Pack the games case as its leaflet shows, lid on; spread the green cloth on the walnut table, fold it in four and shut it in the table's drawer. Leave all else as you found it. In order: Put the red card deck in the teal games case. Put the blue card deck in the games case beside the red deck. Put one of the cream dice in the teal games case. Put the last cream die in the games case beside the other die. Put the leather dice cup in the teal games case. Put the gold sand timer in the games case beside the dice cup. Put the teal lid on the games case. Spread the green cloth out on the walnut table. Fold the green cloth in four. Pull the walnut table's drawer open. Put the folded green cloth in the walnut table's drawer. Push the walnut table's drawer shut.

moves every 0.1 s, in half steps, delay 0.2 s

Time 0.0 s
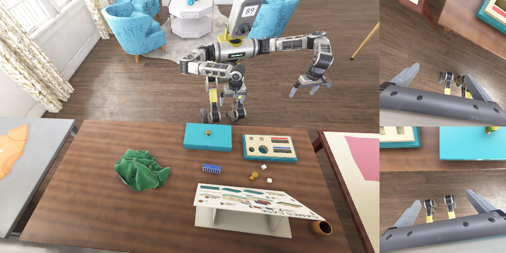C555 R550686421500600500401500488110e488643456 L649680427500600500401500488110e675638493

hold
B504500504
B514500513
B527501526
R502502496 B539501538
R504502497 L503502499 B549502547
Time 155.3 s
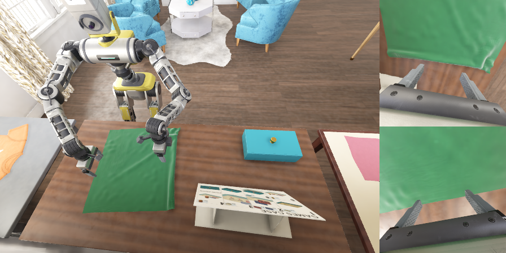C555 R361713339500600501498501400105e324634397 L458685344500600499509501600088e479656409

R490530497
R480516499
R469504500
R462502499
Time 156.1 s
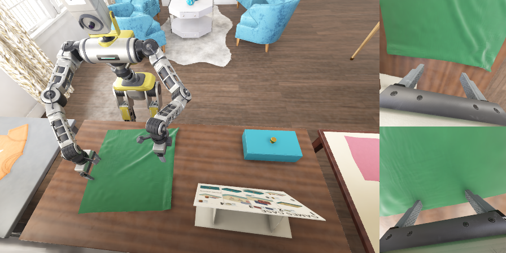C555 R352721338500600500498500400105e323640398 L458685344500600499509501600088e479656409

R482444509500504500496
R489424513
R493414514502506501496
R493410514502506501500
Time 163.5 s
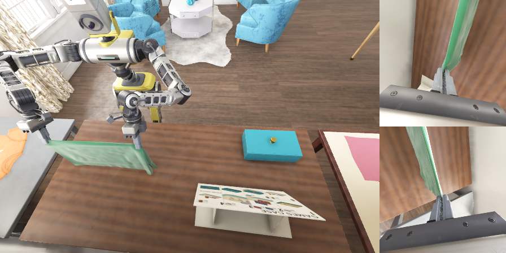C555 R327657346496591458492458410003e278602420 L435657336496591458508542590004e480645403

hold
hold
hold
hold
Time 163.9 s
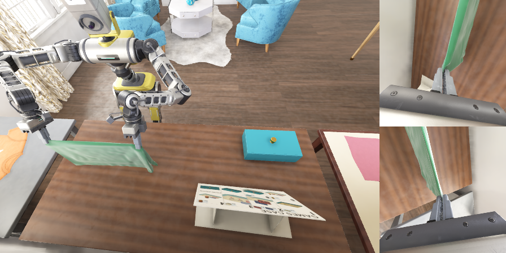C555 R327657346496591458492458410003e279602420 L435657336496591458508542590004e480645403

hold
hold
hold
hold
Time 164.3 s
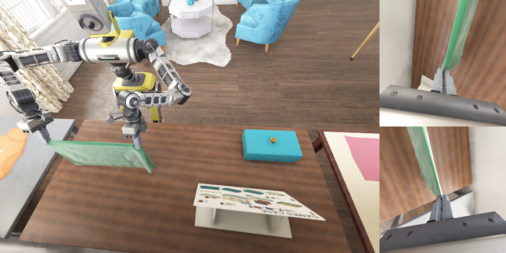C555 R327657346496591458492458410003e278602420 L435657336496591458508542591004e480645403

hold
R500510513 L501510512498500499500
R502522528497500501500 L503522526496500500500
R502536546495500502500 L505536545494500499500
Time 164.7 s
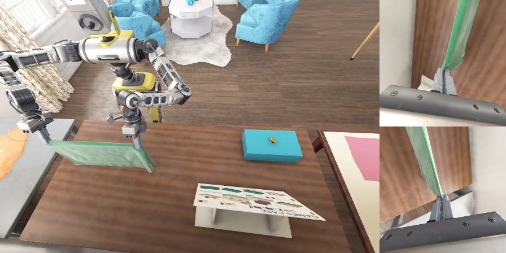C555 R327657346496591458492458410003e279602420 L435657336496591458508542590004e480645403

R504548560493500501500 L506548559494500499500
R503556566493502501500 L505556565493500501500
R503556566496502500500 L505558567493500501500
R504558564496500500500 L505558565494500499500
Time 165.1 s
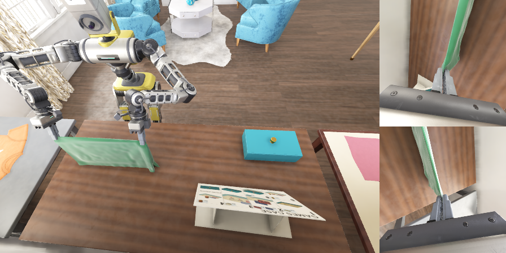C555 R328666357496589454492454412003e274605424 L436666347496589454508546588004e486651411

R505560563e484522514 L505558563496500500500
R505562563497500501500e492522507 L505560563497500501500
R505562563 L505564561
R503564562 L505564561
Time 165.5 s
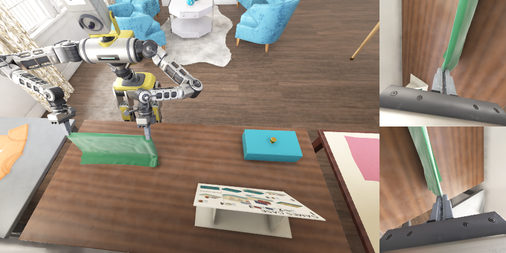C555 R330679371496587451492451413003e270611428 L437679361496587451508550586004e495656424

R501564561 L505564561
R504564560 L504564560498500499500
R504564560 L504566560
R504564560 L505564558
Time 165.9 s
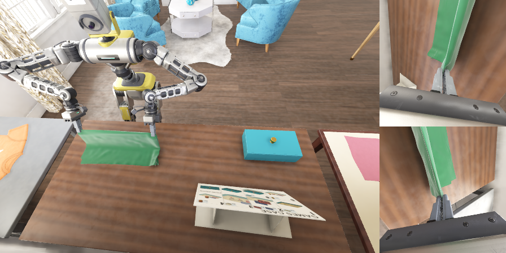C555 R331693384496587450492450414003e268618429 L438693374495587450508550586004e502657437

R505562558 L505562558
R504558555e501554507 L505558556
R503552553e501554512 L505552552
R501544547e499548515 L504544547
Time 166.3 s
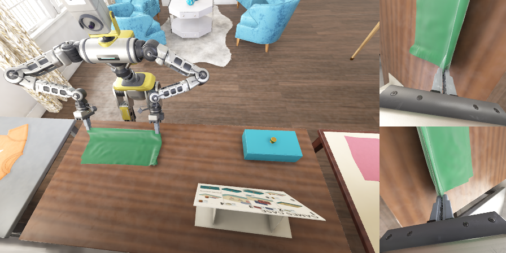C555 R332707397495587451492450414003e269628429 L440707387496586450508550586004e506656447

R502536541e500544518 L504536542
R502526532 L504528533
R500518522 L503518521
R500510513 L502510510
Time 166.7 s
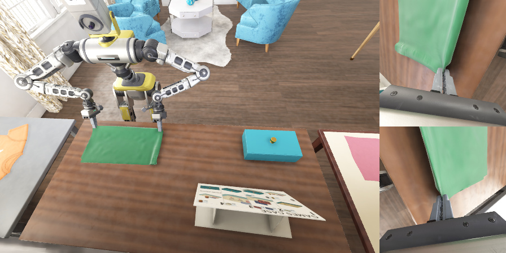C555 R333716407495587451492450414003e269639432 L441716397496586450508550586004e507655454

hold
hold
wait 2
R500500504504500500509 L502498505504498500510
R500498509512500499522 L502496510512498499520
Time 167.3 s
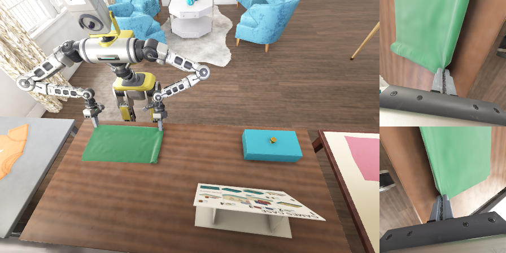C555 R333718410495587451492450414003e269642433 L441718399496586450508550586004e508655455

R500496509513500500500 L501496512513500500500
R502492510514500498500 L500494513516500499500
R502482519528500498500 L502482519528500498500
R502470523538498499507 L500468527539498497508
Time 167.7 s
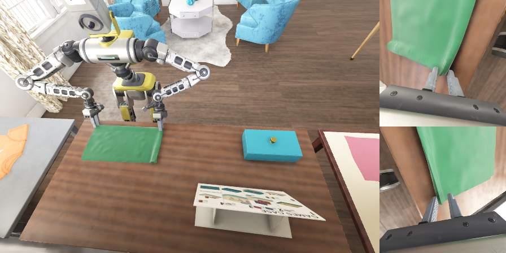C555 R333717411496590456492456411025e269640433 L441717401496590456508544589024e508654454

R503460508538494499500 L496460522538494499500
R504456484534488499513 L486458515533488501512
R504454451525482499500 L479460503524478501500
R506454425518474500512 L472460493517470502513
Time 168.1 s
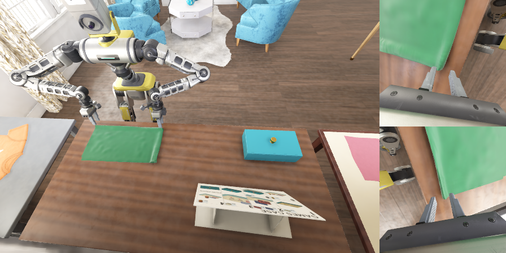C555 R333711414498598479493479403032e267632432 L441711405499598479506521597032e507654449

R509454415513470502500 L468462488513466502500e461534449
R512456417510470503513 L465462485509464500513e462522441
R521460421508466502500 L460466487508462502500e461512436
R531466424506462501504 L453470490508460502504e461504434
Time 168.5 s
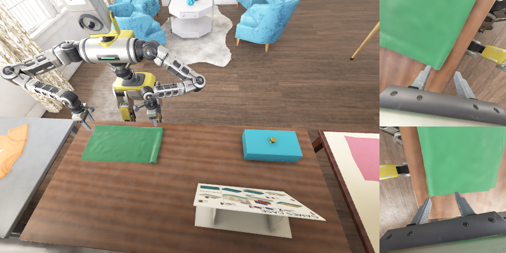C555 R335701400500600493511493401057e270623427 L435702405500600493486507599057e499662439

R544472430506458501500 L446474491506454501500e455500433
R556476436504454502504 L439476492504450502504e451498433
R569482443502450501500 L432480493501446503500e446492433
R578486447500448500504 L427482495499442502504e443484431
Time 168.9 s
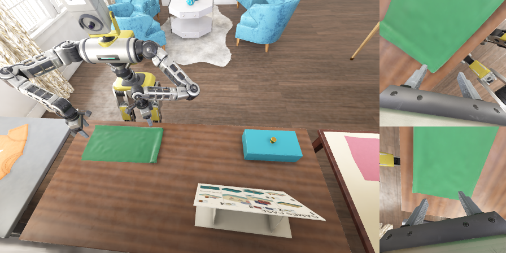C555 R341693383500600499538499408074e279619416 L425695403501600499456501590074e490663425

R585490451500446500500 L424484496500440500500e440478432
R587492452498444499504 L422488495500440500504e436474437
R588492452498444499500 L420488494499438502500e436466441
R586492453498446499503 L421486497499440502503e436460446
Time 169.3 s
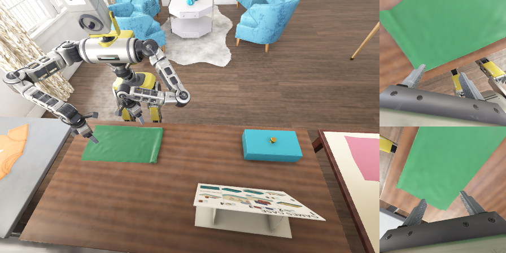C555 R357690371499600501570501429082e296618404 L409691402501600500423501564082e477660410

R579492459500452500500 L432488497499446502500e443458454
R564494465500458500500 L443490498499454502500e453462465
R546496476498470499500 L461492498499468502500e467472477
R528498485498484499500 L476494499502482501500e479482488
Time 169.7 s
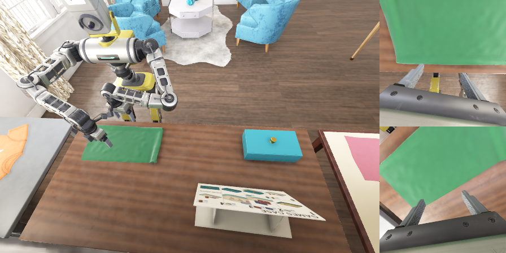C555 R376688360499600501593501462089e316620397 L393689401501600499403501525089e462652398

R513500493498492499500 L489498499502492501500e494492495
hold
hold
R498498499
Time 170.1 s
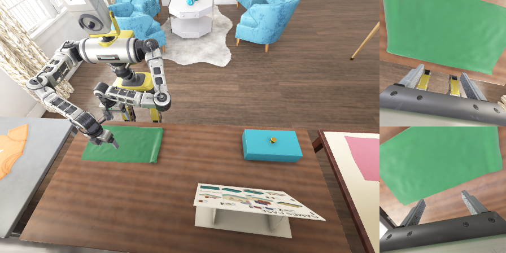C555 R383687356500600500597500477089e324620396 L387687401501600500400501509089e457647395

hold
hold
hold
hold
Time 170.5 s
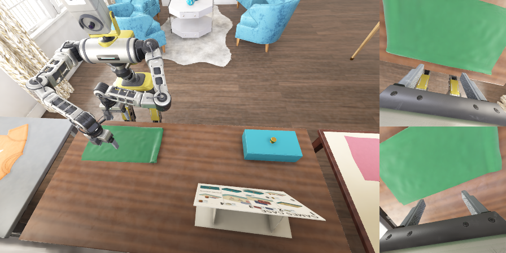C555 R383687356500600500597500477089e323620396 L387687401500600500400500509089e457647395

hold
R501516503500502500500 L499516502500500500497e503494499
R502536505500504500492 L499534502500502500492e505492498
R503558508500504500500 L500556504500504500500e507506504
R504572511500506500494 L499572506500504500494
R504580511500508500500 L499580506500506500500
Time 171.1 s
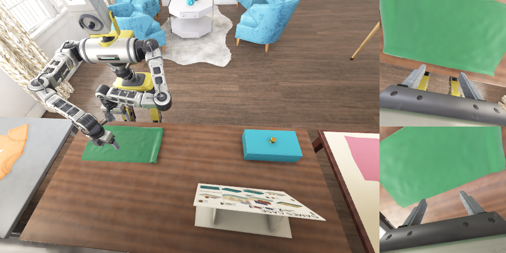C555 R383693357500600500597500475081e324622396 L387692401500600500401500510081e458647394

R504582511500508500495e514540503 L499580506500506500495
R504578511500506500500e516536504 L501578507499504502500
R504570509500504500500 L499570506499504502500
R502554505 L501554503
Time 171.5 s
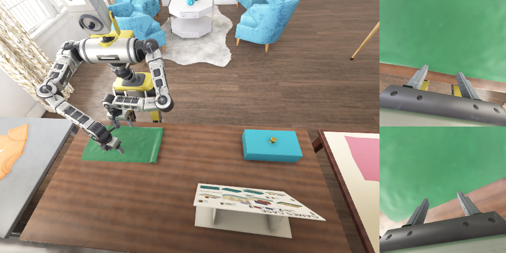C555 R384710360500600500595500470070e326631396 L386710403501600500401501514070e458653397

R499538502500502500500 L500538500
R500522500 L500524500
R500512500 L500512500
R500508500 L500508500
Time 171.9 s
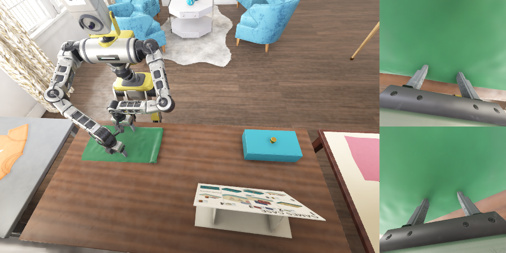C555 R384721361500600501595501468070e329638398 L387721403500600500401500515070e459659400

R500508500500500500490 L500508500501500498490
R498508499500500500490 L501508503501500498490
R499508497500500500490 L501508503501500498490
R498508499500500500490 L504508502501500498490
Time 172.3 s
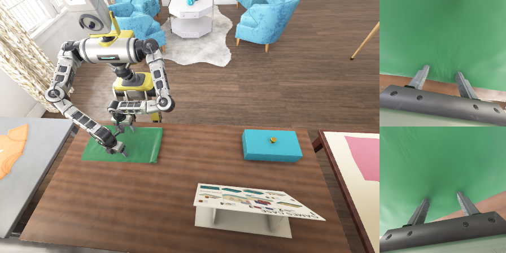C555 R384721360500600500595500468060e329639398 L386721403500600500401500516060e459659401

R497508501500500500490 L503508499501500498490
R496508498502500501490 L504508502501500498490
R496508498502500501490 L504508502501500498490
R498508499500500500490 L504508502501500498490
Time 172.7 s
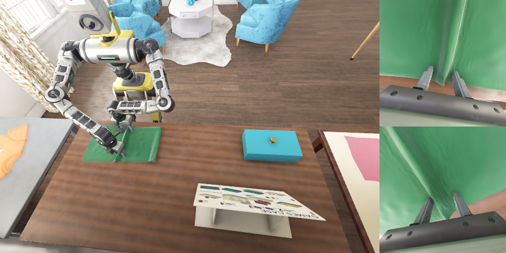C555 R384721361500600500595500468041e329639398 L386721403500600499401500515041e458659401

R498508499500500500490 L502508501501500498490
R496508498500500500490 L502508501501502498490
R496506498500500500490 L503508504503502499490
R496504498500500500490 L504506502503500499490
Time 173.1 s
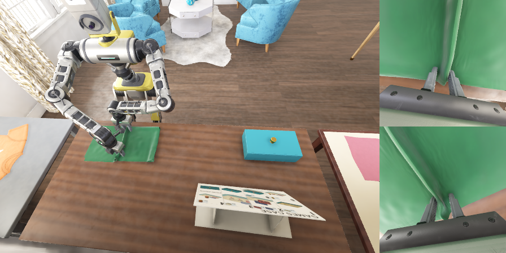C555 R384721360500600500595500468022e329639398 L386721403500600499401500515021e458659401

R498502499500500500490 L504502502501500498491
R498502499500500500494 L502502501501500498494
R500502500499500502494
hold
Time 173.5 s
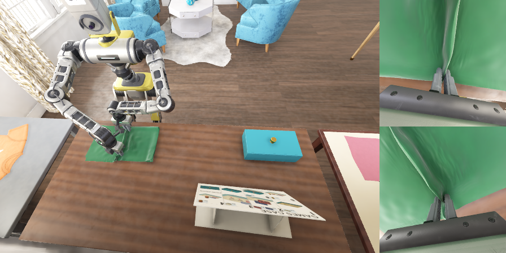C555 R384721361500600500595500468005e328639398 L387721403500600499401500516004e459659401

hold
hold
R498488499500498500500 L501488503
R498470499500494500500 L501472503500498500500
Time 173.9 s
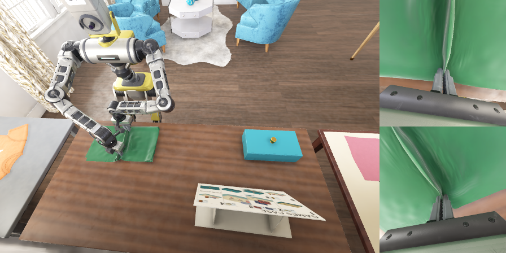C555 R384721361500600500595500468004e329639398 L387721403500600500401500516004e458659400

R498448499500492500500 L499450502
R500430500500492500500e486456493 L500432500502496501500e501468485
R498420495498492499500e485448495 L502422496500498500500e503460481
R497416492497494501500 L504418493
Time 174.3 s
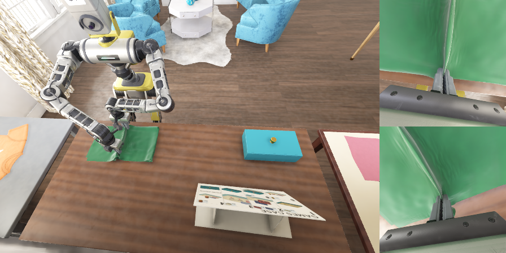C555 R384713361500600500596500473004e327635397 L386713403500600499401500514004e459657399

R496414487496496500500 L507416486496504500500
R492410480494500499500 L512412477494508499500
R490408475493506501500 L515410470492512498500e509442482
R490410470491512500500e492446503 L518410464491516500500e520420483
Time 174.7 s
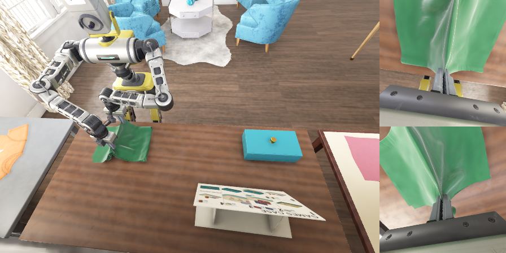C555 R383695359500600497597499476004e323625396 L388695401500600497401500516004e459648396

R487414469487518498500 L524416456489524499500e525420490
R482422469486526497500 L528422449487532496500e521436497
R479432470487534496500 L531432442486538493500e525452504
R476440468486542493500 L535440435485546490500e528458507
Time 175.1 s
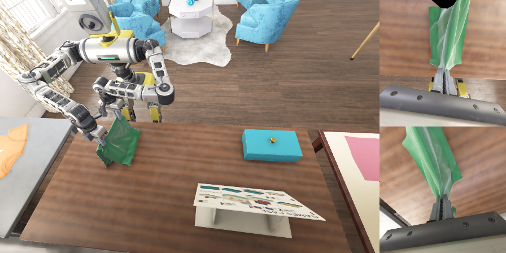C555 R380675352500599489594496466004e320614397 L392675392499599489405503531004e463633392

R473448469484548492500 L538450427485552490500e532466512
R473456473483552489500 L537456425485556490500e536470513
R475464479484554488500 L536462424484556488500
R477472484487556487500 L533470425485556486500
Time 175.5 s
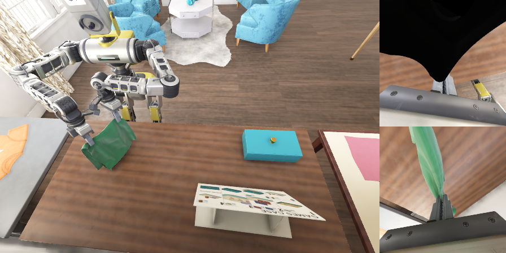C555 R375662346500597478577486438004e316606399 L400663377500598478422513561004e470624394

R482482491487556485500 L527482424486558484500
R485488495487556482500 L524490425487558482500
R488496501487556480500 L519496427487556480500
R491500504489554481500e483492507 L516500428487554480500
